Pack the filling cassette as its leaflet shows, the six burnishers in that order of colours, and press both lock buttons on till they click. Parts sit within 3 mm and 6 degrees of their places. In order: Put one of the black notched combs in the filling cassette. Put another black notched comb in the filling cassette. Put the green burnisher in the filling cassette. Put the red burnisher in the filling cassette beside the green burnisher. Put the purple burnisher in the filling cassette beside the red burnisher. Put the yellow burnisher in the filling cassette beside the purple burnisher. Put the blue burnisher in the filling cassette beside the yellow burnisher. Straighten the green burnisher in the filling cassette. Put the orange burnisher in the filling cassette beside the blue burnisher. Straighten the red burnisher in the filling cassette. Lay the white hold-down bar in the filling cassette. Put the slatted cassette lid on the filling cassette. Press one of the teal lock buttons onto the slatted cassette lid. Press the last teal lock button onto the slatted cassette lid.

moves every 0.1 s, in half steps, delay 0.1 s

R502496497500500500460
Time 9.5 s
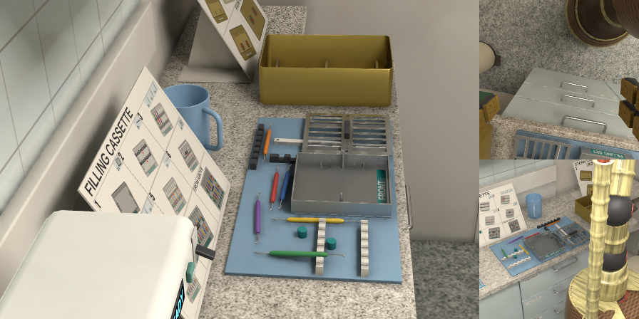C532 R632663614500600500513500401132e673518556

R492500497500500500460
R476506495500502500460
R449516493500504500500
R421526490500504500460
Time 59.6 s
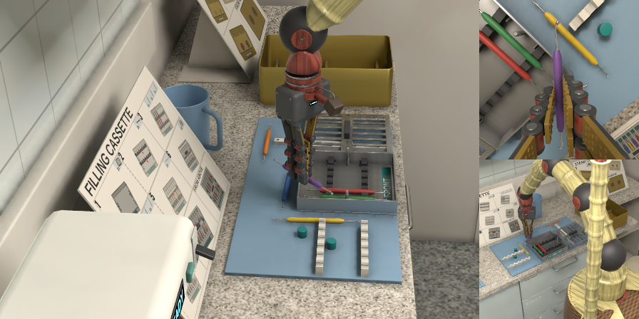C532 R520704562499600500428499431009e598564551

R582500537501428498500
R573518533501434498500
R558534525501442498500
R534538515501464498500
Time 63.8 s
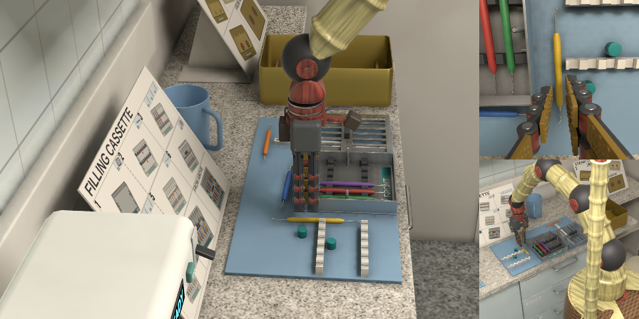C532 R518711546500600500490500401016e594569542

R500528500
R502522501
R504516501
hold
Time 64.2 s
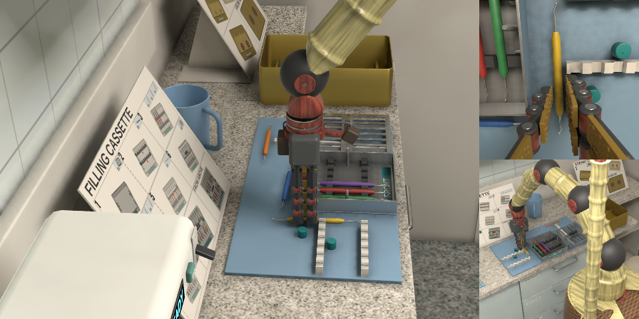C532 R518718546500600500490500401016e592574543

hold
hold
R501496498500500500492
hold
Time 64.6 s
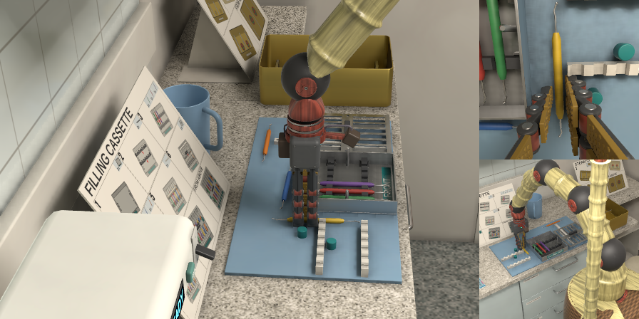C532 R518719546500600500490500401016e592574543

hold
hold
hold
hold
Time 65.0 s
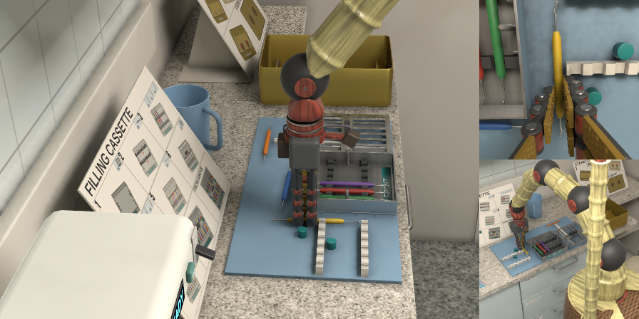C532 R518719546500600500490500401009e592574543

R502498501
R493498503499500502497
R483496503
R479496502500500500500
R482498502500500500504
R490496500
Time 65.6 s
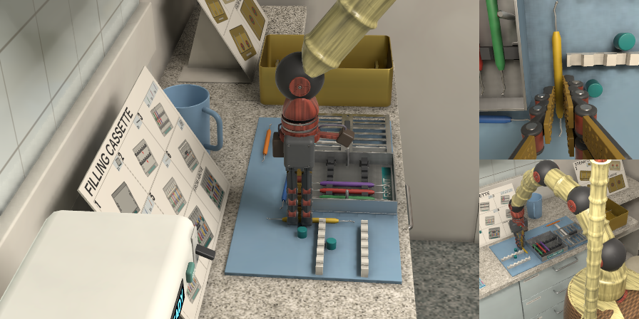C532 R514719547500600500490500401009e590577543

hold
hold
R504498501
R513496499
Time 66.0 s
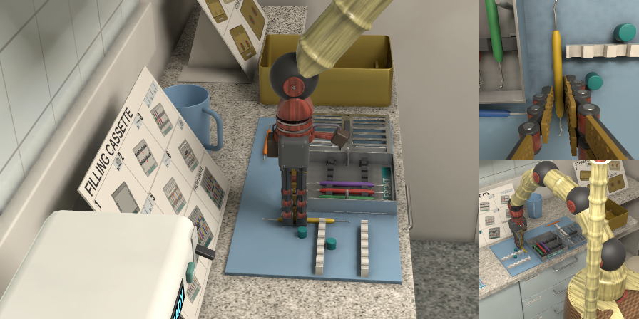C532 R513719547500600500490499401014e590577543

R521496498
R524496498
R523498499
R516498499
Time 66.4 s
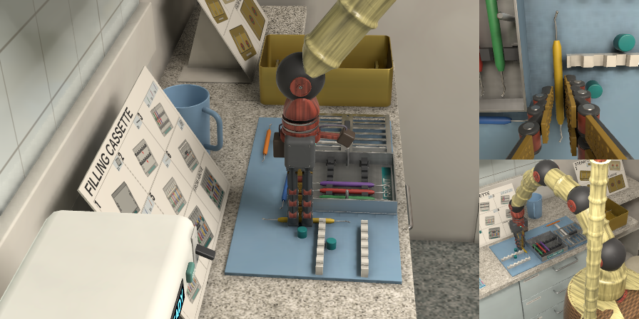C532 R516719546499600500490499401014e591575543

hold
hold
R500496500
R502496501500500500487
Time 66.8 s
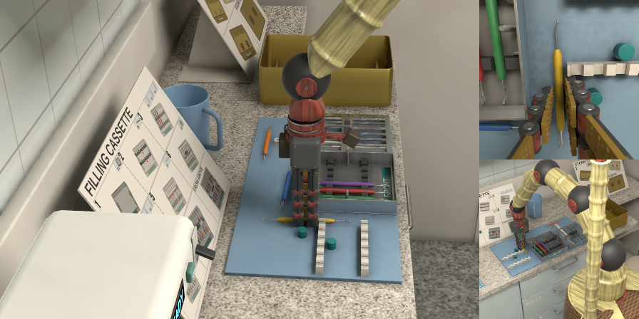C532 R518719546499600500490500401014e592574543

R503496500
hold
hold
hold
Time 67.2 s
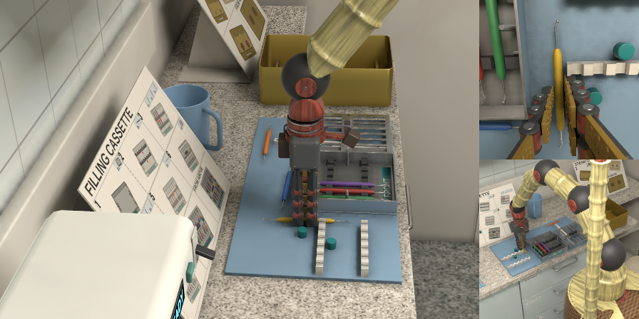C532 R518719546500600500490500401011e592574543

hold
R502494501
R502488501
R503478500
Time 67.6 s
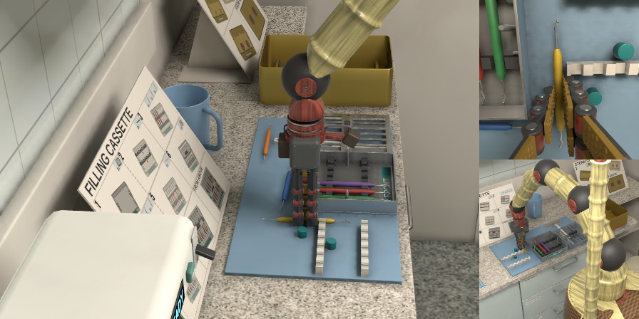C532 R518719546500600500490500401009e592574543

R503460500
R505444504
R520436527
R540440554
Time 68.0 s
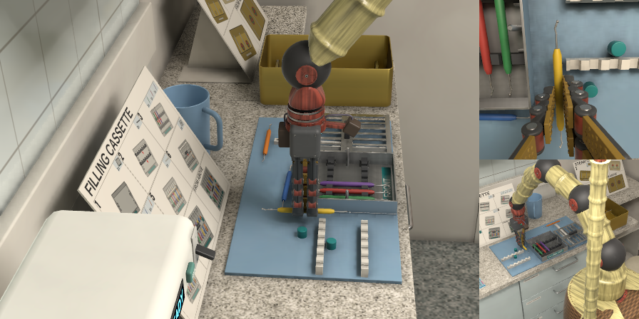C532 R518712546499600500490500401009e594569543

R557460575500502500500
R564482586
R566498590501502498500
R563504587501502498500
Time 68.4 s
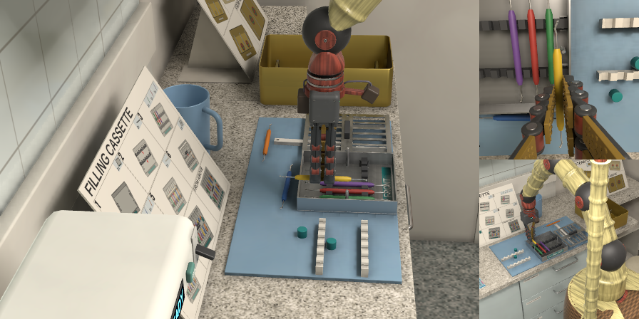C532 R529704560498600499489499401009e602559550

R553518573501502498500
R545534554501502498500
R526536529
R510528507
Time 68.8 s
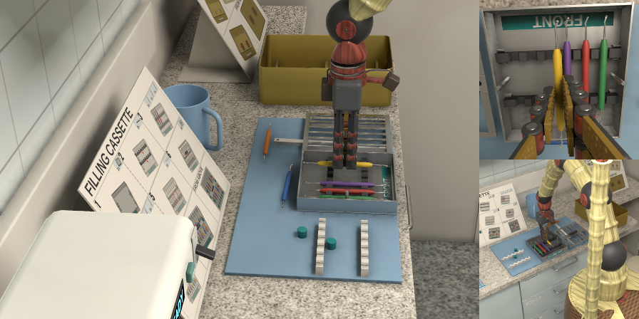C532 R540708576499600499487499401009e606559559

R502514497
R502502497
hold
hold
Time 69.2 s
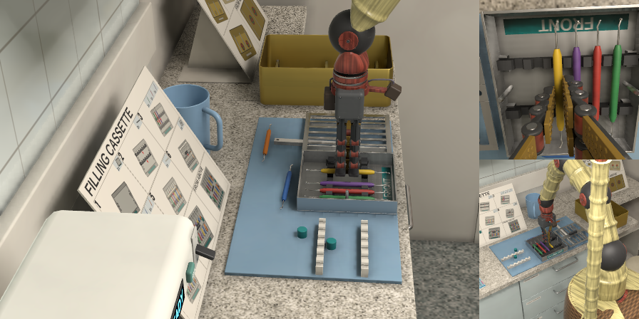C532 R541713577500600500487500401009e604561560

hold
hold
R501506498
R501512498
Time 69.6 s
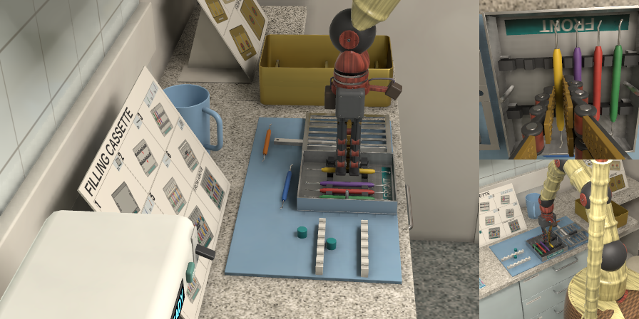C532 R541713577499600500487500401009e605561560

R501516498
R501514498500500500510
R504508498500500500504
hold
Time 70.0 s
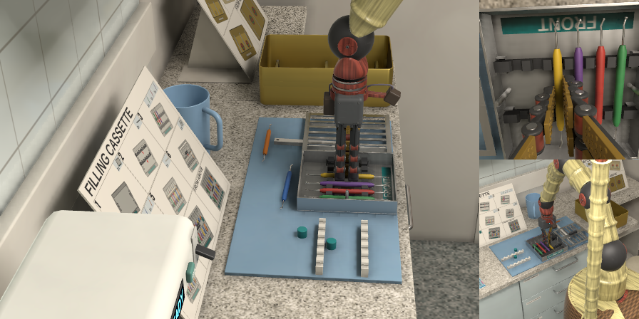C532 R541717577500600500487500401009e603564561

hold
R501496498
hold
hold
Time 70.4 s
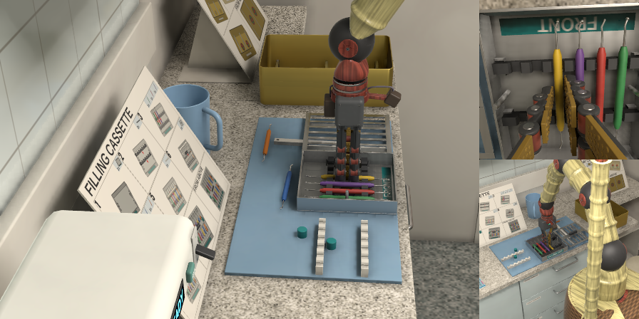C532 R541717577500600500487500401013e603564561

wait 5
R504496498
hold
hold
hold
R501470498
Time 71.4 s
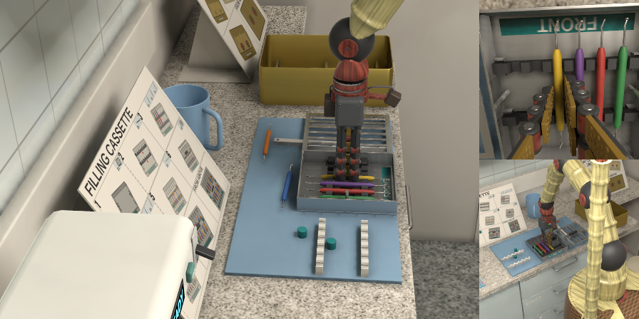C532 R541717577500600500487500401013e603564561

R498444499500498500487
R487436498502482501500
R478452496500464500500
R462470495500446500500
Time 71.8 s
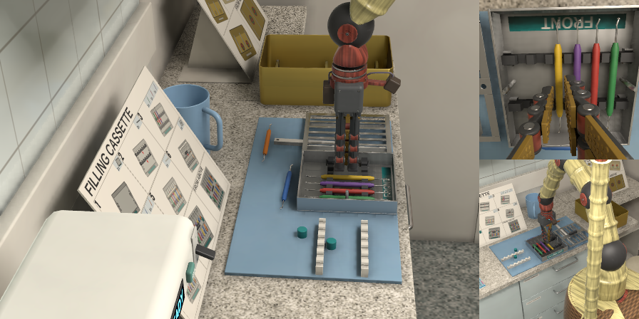C532 R539707577499600500496500400010e606558559

R451482496500434500500
R452492495500426500500
R451492496500424500500
R454494496500424500500
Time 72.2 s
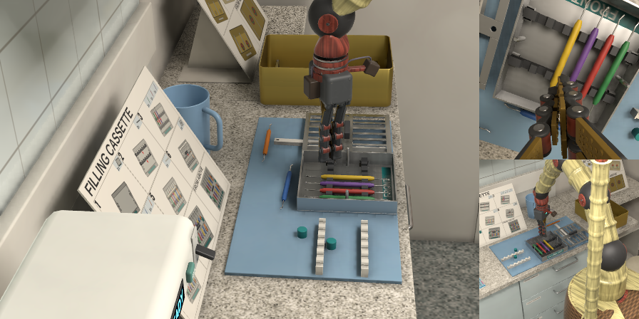C532 R530704577500600500537500407000e603561559

R454496496502424501500
R454498496500426503500
R454502496499426502500
R456512496500426500500
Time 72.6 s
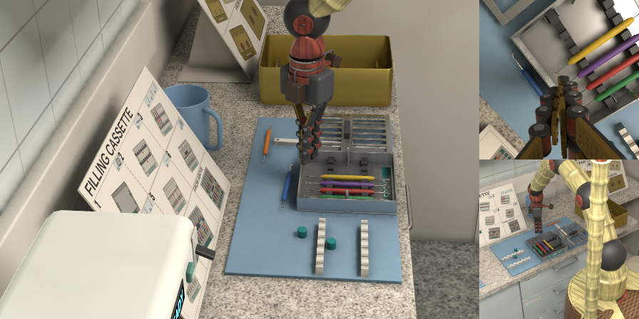C532 R518704576500600500584500446000e596568558

R464522496502430501500
R478528496502456501500
R491524496500484503500
R501514498
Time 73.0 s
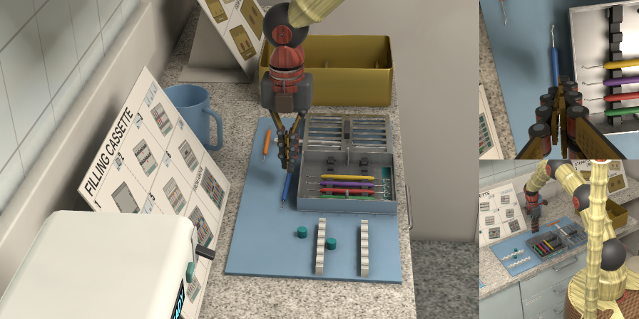C532 R511709576500600500598500482000e593574558

hold
hold
R502496497
R502498497500500500500
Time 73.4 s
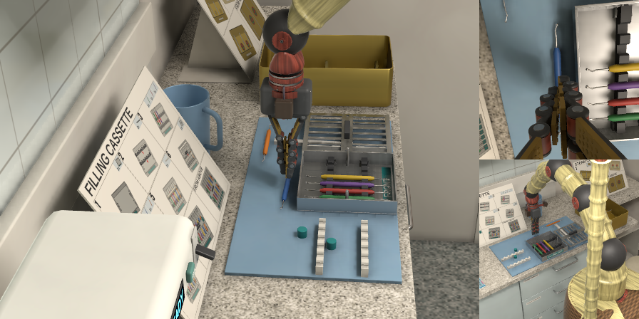C532 R511711576499600500599501483000e592575558

hold
R501502498
R501512498
R501522498
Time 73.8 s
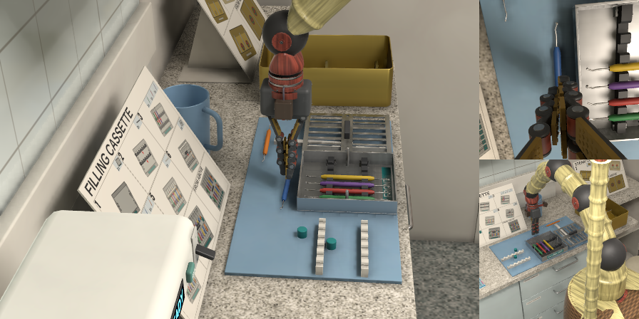C532 R511712576500600500599500483000e592576558

R501524498
R502520497
R502512497
R500502497
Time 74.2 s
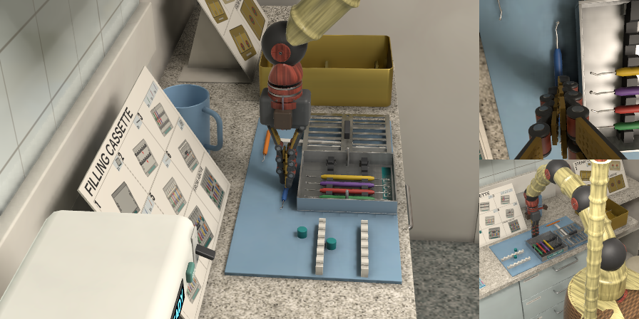C532 R511717576500600500599500483000e590580559

R498498499
R494498501
R492498501
R492498501
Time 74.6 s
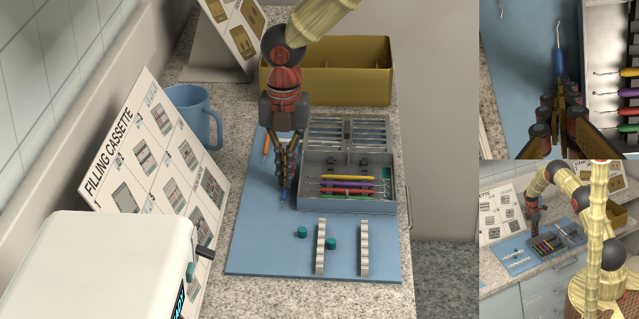C532 R510718576500600500599500483000e590581559

R493498500
hold
hold
R501496498
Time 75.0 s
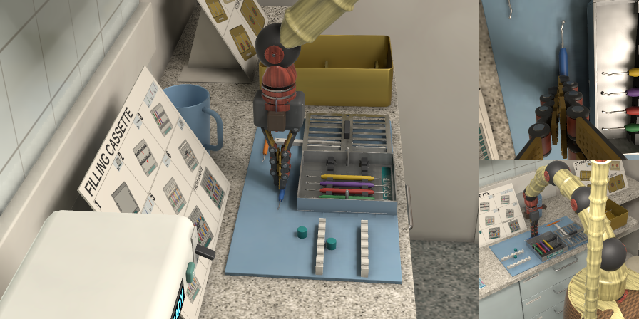C532 R508718576500600500599500483000e589582559

R501490498
R507482497
R512476497
R515478496500500500513
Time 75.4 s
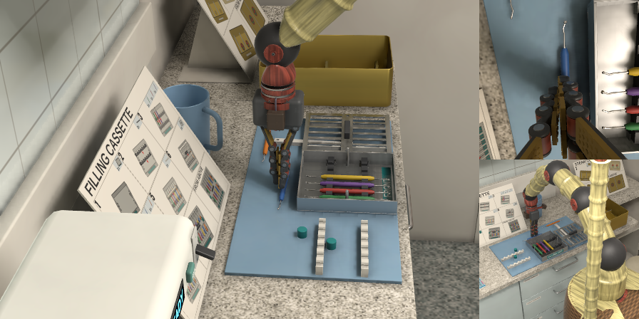C532 R508716576500600500599500483000e589581559

R515486496
R510492497
hold
hold
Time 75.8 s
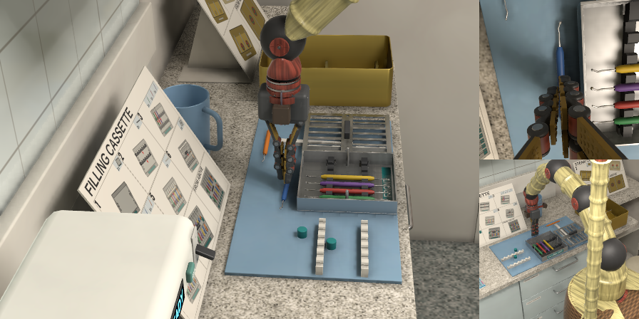C532 R510714576499600500599501483004e591578559

hold
hold
hold
hold
R503496500500500500487
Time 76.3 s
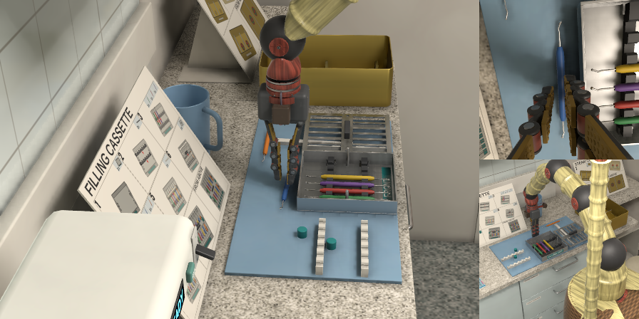C532 R510714576500600500599500483013e591578559

hold
hold
hold
hold
hold
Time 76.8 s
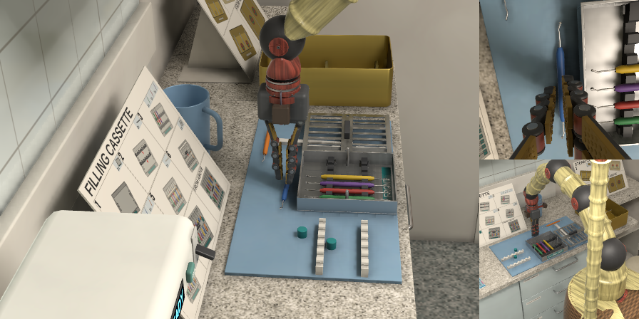C532 R510714576500600500599500483004e591578559

R502498497
R501508498
R503518500
R503518500
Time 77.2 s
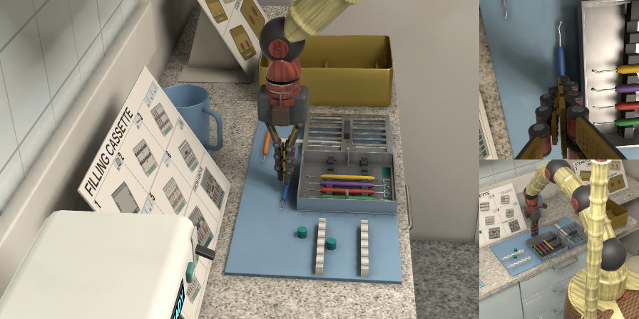C532 R510715576500600500599500483000e590579559

R501510498
R498502499
R498500499
R497500500
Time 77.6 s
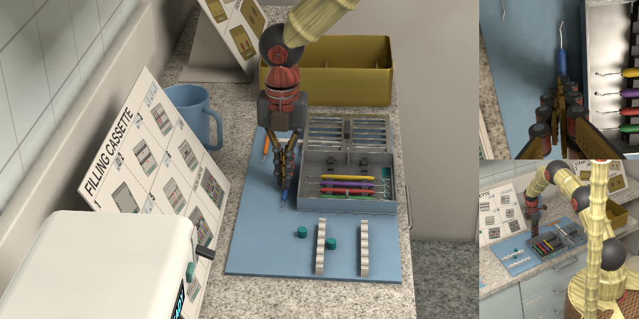C532 R509718576500600500599500483000e589581559

R497500500
hold
hold
R504500498
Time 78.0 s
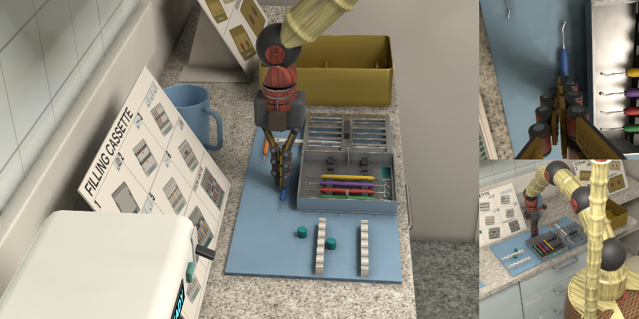C532 R508718576500600500599500483000e589582559

hold
hold
R504494498
R506488499
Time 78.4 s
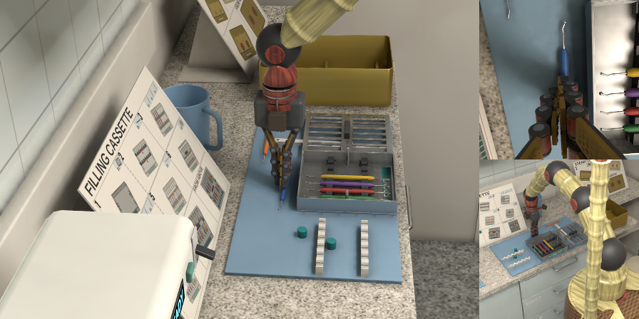C532 R508718576500600500599500483000e589582559

R510486497
R515488496500500503513
hold
R506494499500500500500
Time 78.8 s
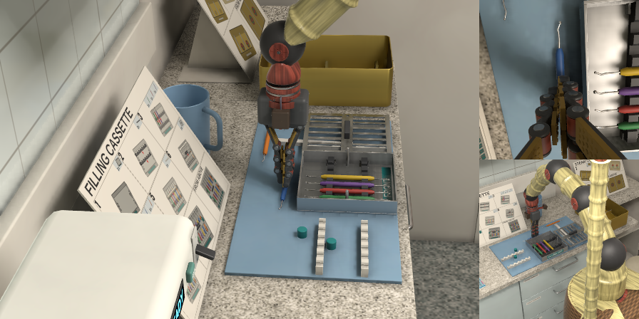C532 R510716576499600500599501483000e590580559

hold
hold
hold
R502496497
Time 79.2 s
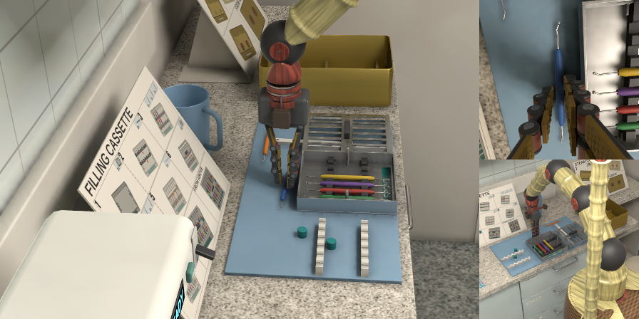C532 R510716576500600500599500483013e590580559

R504502498
R504508498
R501512498
R501510498500500500487
